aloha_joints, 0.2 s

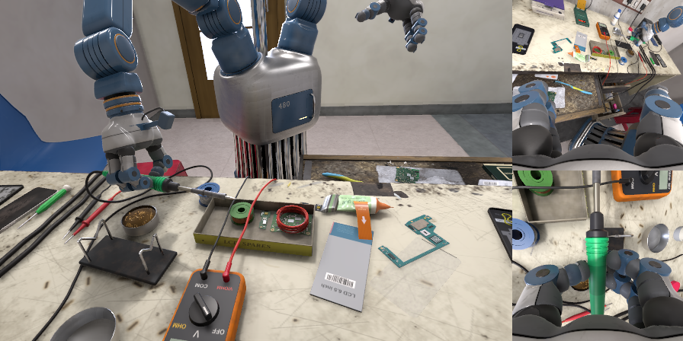R joints 52 39 13 83 -14 27 12, 489 -562 188, 40 -5 -91, 57 -77 29, 15, tips 0 -19 107, 16 19 110, -15 19 109. L joints -8 22 -17 119 68 48 -12, 472 71 359, 30 -80 -52, -72 -55 43, 115, tips 0 72 116, 15 -71 117, -15 -71 117. Torso joints 248. Camera 950 -585 449, -75 40 -53, 51 86 -8
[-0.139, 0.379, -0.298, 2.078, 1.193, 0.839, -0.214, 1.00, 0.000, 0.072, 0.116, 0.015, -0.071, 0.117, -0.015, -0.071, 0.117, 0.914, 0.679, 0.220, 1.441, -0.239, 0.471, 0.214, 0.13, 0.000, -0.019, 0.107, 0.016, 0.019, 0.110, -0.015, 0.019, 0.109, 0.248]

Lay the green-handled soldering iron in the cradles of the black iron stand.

[-0.138, 0.379, -0.298, 2.077, 1.193, 0.840, -0.214, 1.00, 0.000, 0.072, 0.116, 0.015, -0.071, 0.117, -0.015, -0.071, 0.117, 0.979, 0.797, 0.278, 1.206, -0.223, 0.586, 0.087, 0.00, 0.000, -0.006, 0.097, 0.015, 0.005, 0.100, -0.016, 0.006, 0.101, 0.248]
